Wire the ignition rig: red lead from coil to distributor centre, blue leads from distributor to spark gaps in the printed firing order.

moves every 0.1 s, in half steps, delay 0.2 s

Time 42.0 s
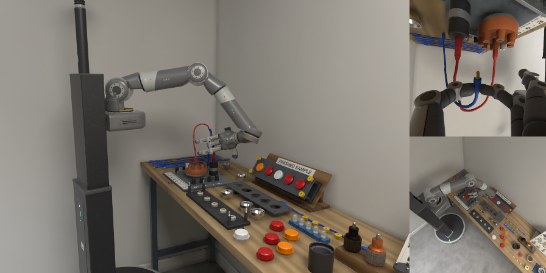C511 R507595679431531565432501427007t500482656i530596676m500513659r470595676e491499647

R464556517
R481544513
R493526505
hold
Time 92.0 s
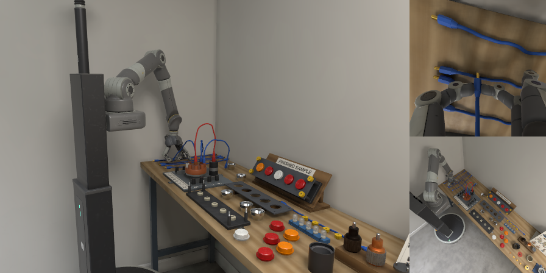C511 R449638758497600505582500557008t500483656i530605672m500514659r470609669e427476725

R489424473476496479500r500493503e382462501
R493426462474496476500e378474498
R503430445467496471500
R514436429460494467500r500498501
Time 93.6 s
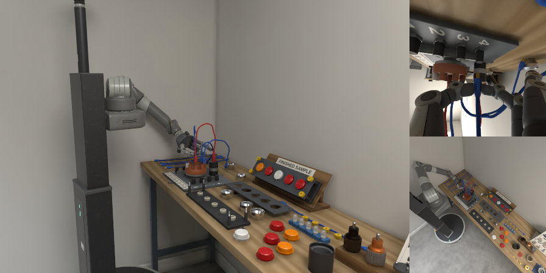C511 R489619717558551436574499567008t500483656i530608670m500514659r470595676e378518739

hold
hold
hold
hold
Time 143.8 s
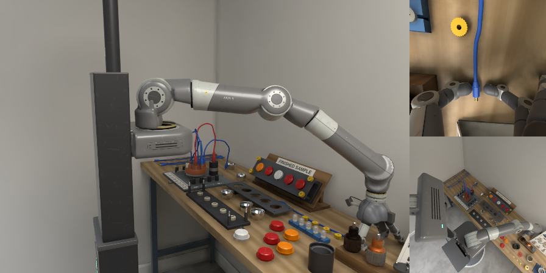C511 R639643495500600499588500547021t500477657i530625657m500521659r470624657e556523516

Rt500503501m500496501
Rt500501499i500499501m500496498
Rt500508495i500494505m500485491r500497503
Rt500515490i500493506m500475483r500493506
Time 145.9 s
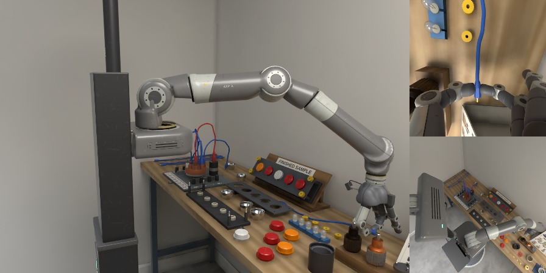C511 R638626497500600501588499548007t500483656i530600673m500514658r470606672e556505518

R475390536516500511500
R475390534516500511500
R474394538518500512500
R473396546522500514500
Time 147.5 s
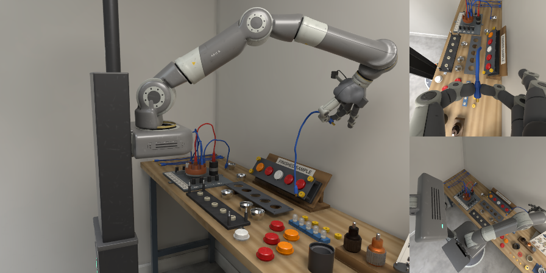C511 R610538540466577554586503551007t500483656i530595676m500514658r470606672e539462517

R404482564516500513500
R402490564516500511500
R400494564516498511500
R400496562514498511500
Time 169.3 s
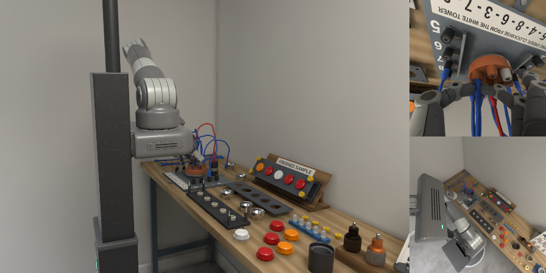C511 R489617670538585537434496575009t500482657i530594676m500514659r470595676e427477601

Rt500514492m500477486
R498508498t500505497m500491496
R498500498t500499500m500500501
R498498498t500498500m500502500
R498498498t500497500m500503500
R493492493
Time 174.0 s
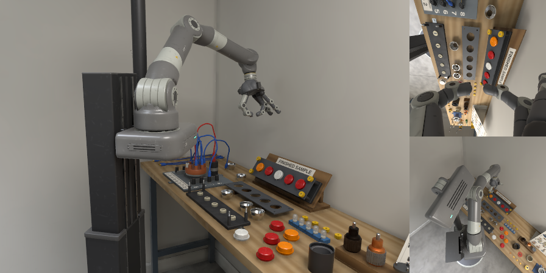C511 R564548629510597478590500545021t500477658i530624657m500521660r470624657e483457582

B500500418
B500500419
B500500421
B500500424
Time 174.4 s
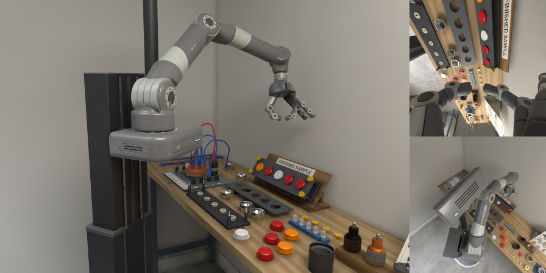C511 R589548595505597476598500520021t500477658i530624657m500521660r470624657e499457571

B500500427
B500500429
B500500433
B500500438
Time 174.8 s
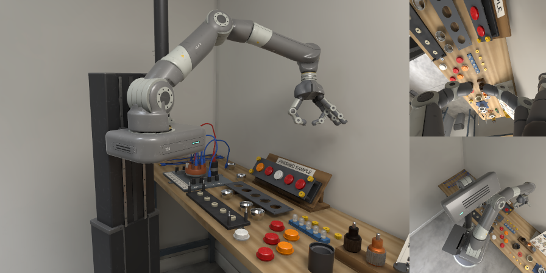C511 R604548559499597476600500497021t500477658i530624657m500521660r470624657e511457556

B500500444
B500500449
R500498502 B500500455
B500500460
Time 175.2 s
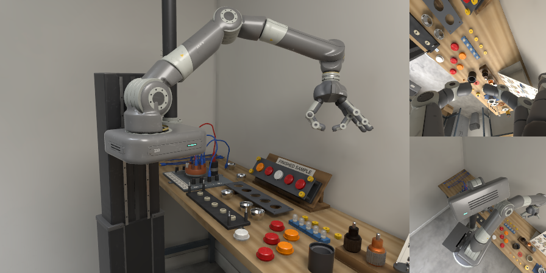C511 R610548527494597477597500477021t500477658i530624657m500521660r470624657e518457543

R500500502 B500500467
B500500474
B500500481
B500500487
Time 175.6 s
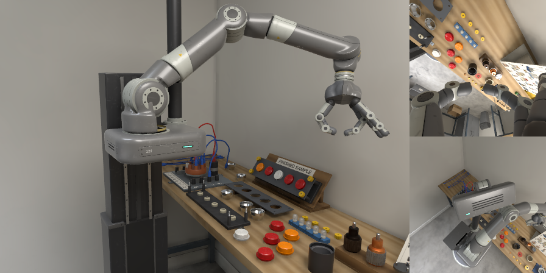C511 R611548506491597478594500465021t500477658i530624657m500521660r470624657e521458533

R499500504
B497500499
B489500500
R498498502 B480500500
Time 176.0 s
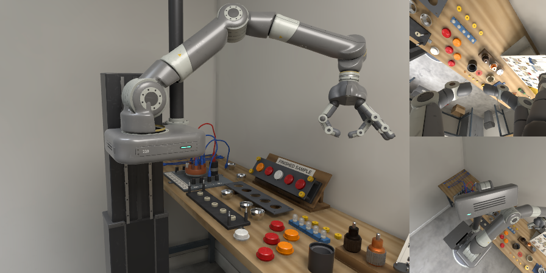C511 R610548500490597478592500461021t500477658i530624657m500521660r470624657e522458530

B471500501
B463500501
B456500500
B450500500
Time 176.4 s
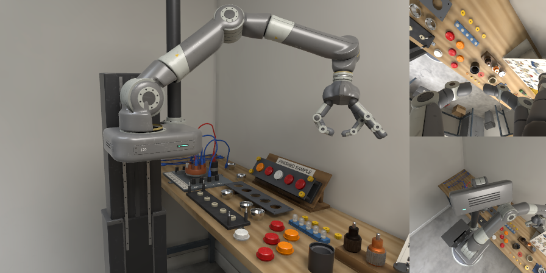C511 R607548507490597478592500461021t500477658i530624657m500521660r470624657e518458538

B444500500
B439500500
B436500500
B433500500
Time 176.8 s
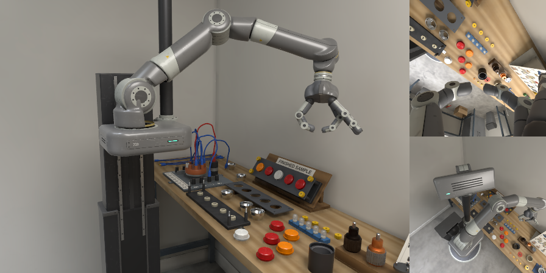C511 R597548527490597478592500461021t500477658i530624657m500521660r470624657e508458557

B432500500
B432500500
B434500500
B436500500
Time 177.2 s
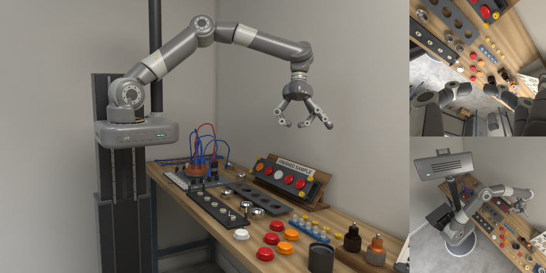C511 R583548553490597478592500461021t500477658i530624657m500521660r470624657e495458584

B439500500
B444500500
B450500501
B457500501
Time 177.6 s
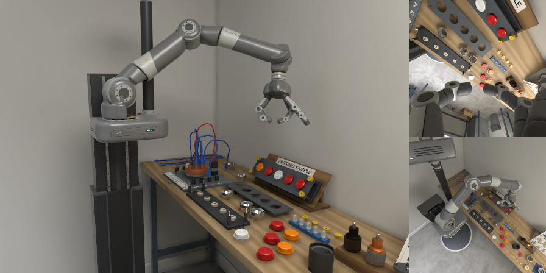C511 R571548576490597478592500461021t500477658i530624657m500521660r470624657e481458609

B464500500
B472500500
B480500500
B489500500
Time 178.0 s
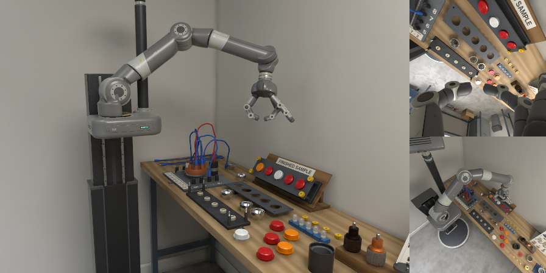C511 R561548597491597478592500462021t500477658i530624657m500521660r470624657e472457627

B497500502
B501500509
B501500519
B500500530
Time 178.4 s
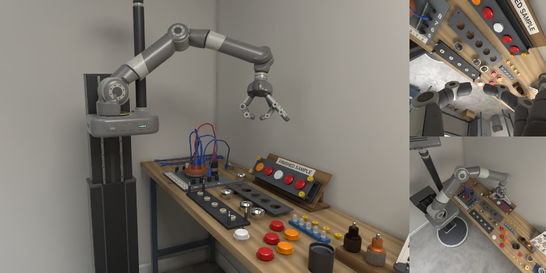C511 R558548602491597478592500462021t500477658i530624657m500521660r470624657e470457632

R499498506 B500500540
R499500504 B500500549
B500500557
B500500564
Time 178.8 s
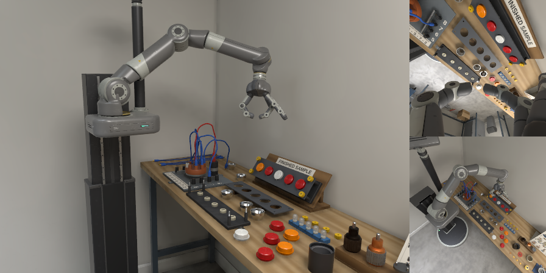C511 R559548616492597477595500470021t500477658i530624657m500521660r470624657e468457638

R497498504 B500500569
B500500573
B500500576
B500500577
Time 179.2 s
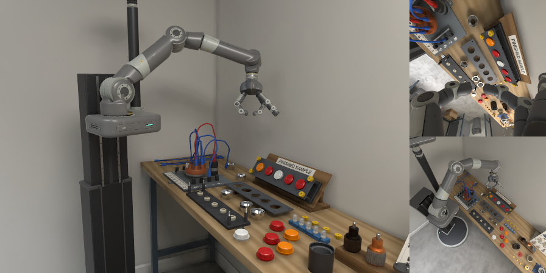C511 R556548643496597476599500486021t500477658i530624657m500521660r470624657e462458652

B500500577
B500500575
B500500572
B500500567
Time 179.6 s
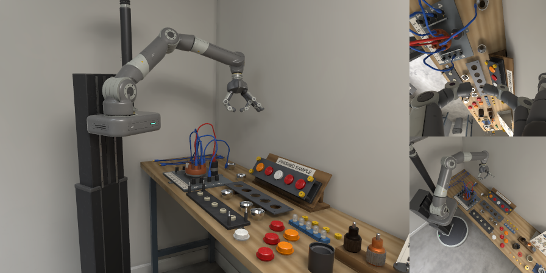C511 R543548686503597476599500512021t500477658i530624657m500521660r470624657e451458668

B500500561
B500500554
R502500498 B500500545
B500500536
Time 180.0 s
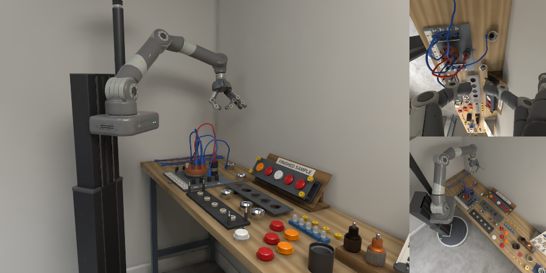C511 R524548715508597477594500533021t500477658i530624657m500521660r470624657e438458678

R503500496 B500500526
B500500516
R503498496
hold
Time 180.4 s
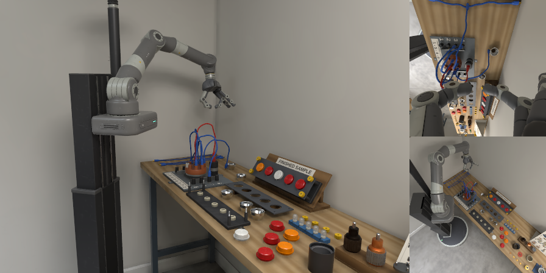C511 R512548730511597478590500544021t500477658i530624657m500521660r470624657e431458683

R500500498
hold
hold
hold
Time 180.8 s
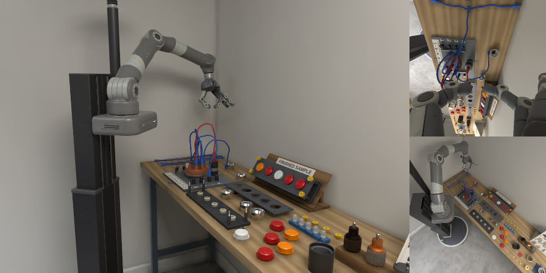C511 R511548730511597478589500545021t500477658i530624657m500521660r470624657e430458683

R500502500500502500500
R502518500500510500500
R506540501500516500500
R512566502500520500500
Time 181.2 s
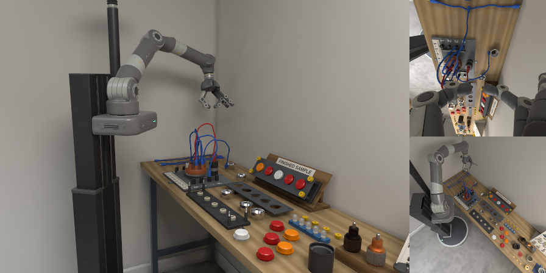C511 R511548731510597478590500544021t500477658i530624657m500521660r470624657e430458684

R514582503500522500500
R514600503500522500500
R514610503502522498500
R516614503502522498500e526572532
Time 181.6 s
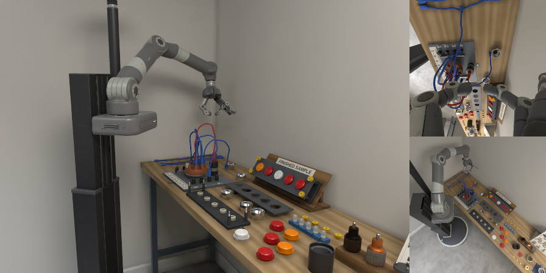C511 R513562731507597476595501530021t500477658i530624657m500521660r470624657e434466688

R515614505502522500500
R518614504502522498500
R518614504502520498500
R516614503502514498500
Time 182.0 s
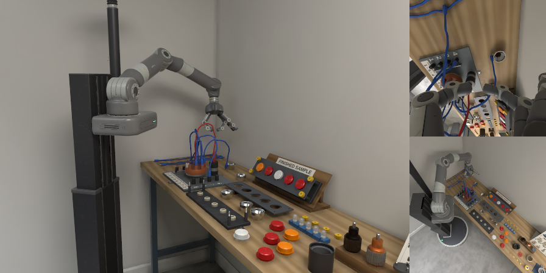C511 R516587732502597475599501513021t500477658i530624657m500521660r470624657e441482695

R516614503502506498500
R514610501
R515602495
R515584489502500498500e518564500
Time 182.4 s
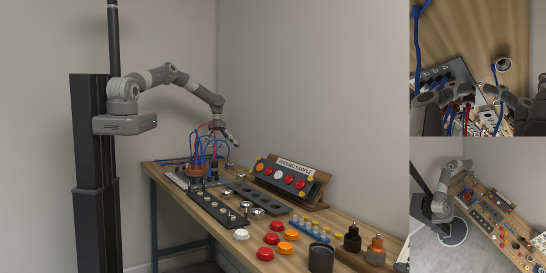C511 R520612733500597475600500502021t500477658i530624657m500521660r470624657e449500697

R512564482
R513536474
R517512467
R518500459
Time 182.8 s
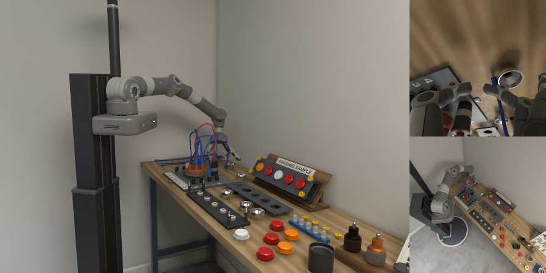C511 R522630731500597475600500502021t500477658i530624657m500521660r470624657e453515697

R522498453500500500500
R522498451
R522500451
R522498453
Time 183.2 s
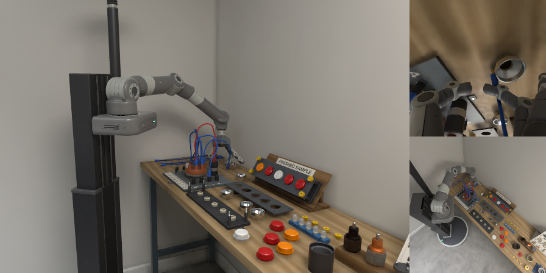C511 R527633722501597476600500502021t500477658i530624657m500521660r470624657e456512695

R522498451
R522500451
R521498457
R511488484
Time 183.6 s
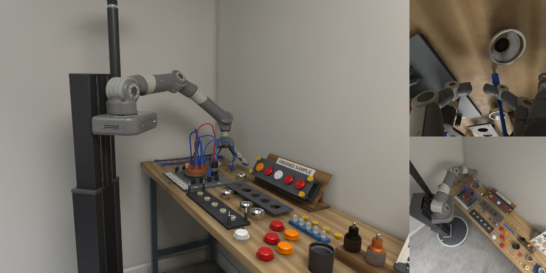C511 R532633711500597476600500502021t500477658i530624657m500521660r470624657e459508693

R502478513500498498500
R501478527504486493500
R506484524505476485500
R509490518508468481500
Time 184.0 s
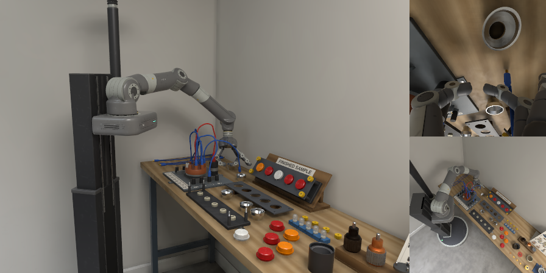C511 R535631707501597476600500502021t500477658i530624657m500521660r470624657e460505692

R511494516510464480500
R511496515510466480500
R510496512508470481500e479472504
R506496509507478485500
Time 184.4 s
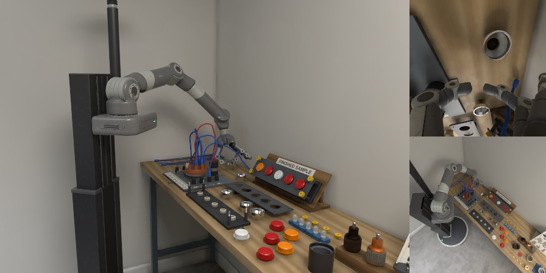C511 R537629712518597484596486525021t500477658i530624657m500521660r470625657e455497694

R505498505504484489500
R504498503503490495500
hold
hold
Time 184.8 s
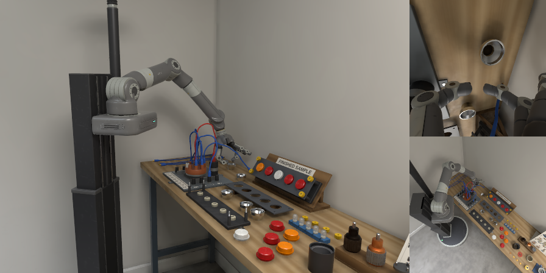C511 R539628714532595494587474541021t500477658i530624657m500521660r470625657e452492694

hold
hold
R490482500500506500500
R479462502502512500500
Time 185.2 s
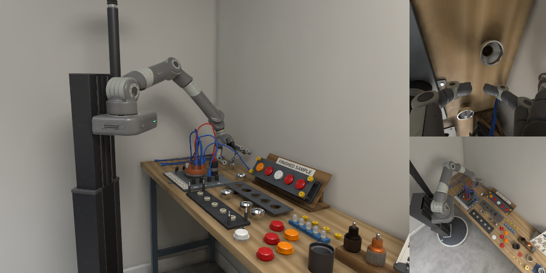C511 R539628715532595495587473542021t500477658i530624657m500521660r470625657e452492693

R475452505505526503500
R475450501509540506500
R479450504511550506500
R485452503513554507500
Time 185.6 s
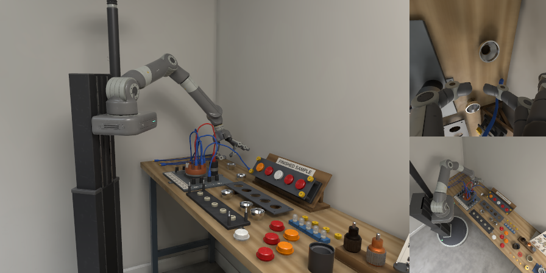C511 R535620715530595493592473528021t500477658i530624657m500521660r470625657e448487694

R496456501513556507500
R508462500513558507500
R521470496513556507500
R533478490513556507500
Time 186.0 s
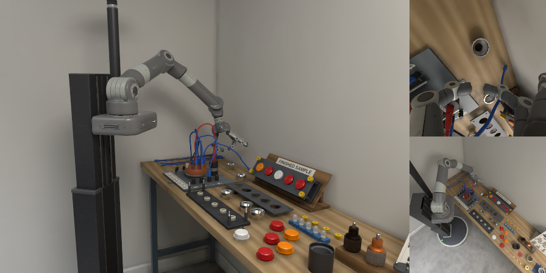C511 R532609715522597492596477484021t500477658i530624657m500521660r470625657e443482694

R540488484513556507500e532522494
R546494474513556507500e538524491
R545500468513556507500e544522486
R544504464515556505500e542516482
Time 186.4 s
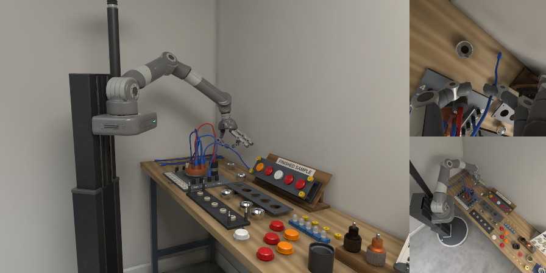C511 R540605713514599494580485442021t500477658i530624657m500521660r470625657e448485693

R536506464513552505500
R526502473511546504500
R514502482509536504500
R509504487507526504500
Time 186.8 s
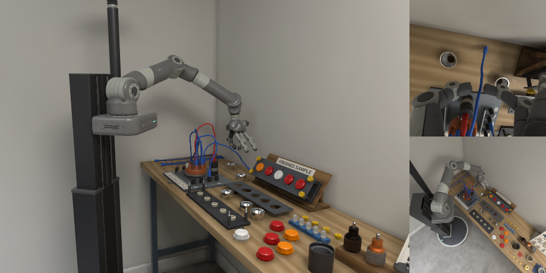C511 R548606706509600499553494416021t500477658i530624657m500521660r470625657e457489690

R502518492504514501500
R497534495
R493540496
R495536497t500504500m500496500
